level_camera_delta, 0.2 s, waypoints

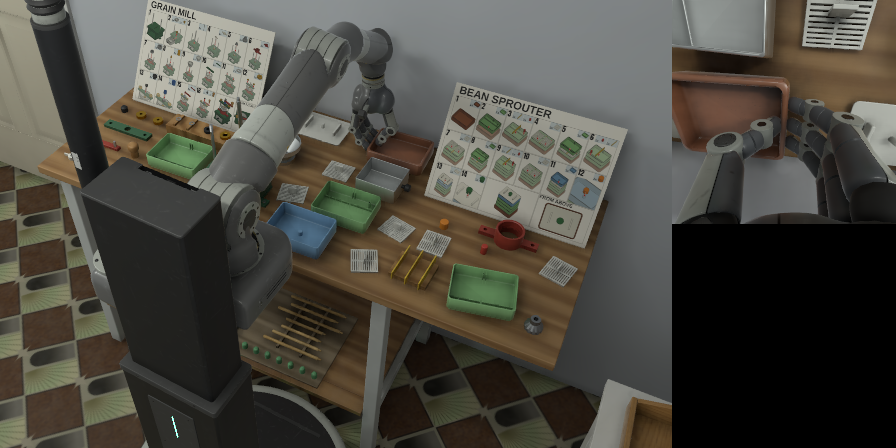R 130 1239 1591, 8 100 -4, -91 8 41, 3, tips 0 -14 175, 30 12 178, 0 12 178, -30 12 178. Base. Camera 1282, 1 70 71, 100 -2 0

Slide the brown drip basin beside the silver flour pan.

R498496500500500500497t500522489i500488495m500488495r500488495 B500500500
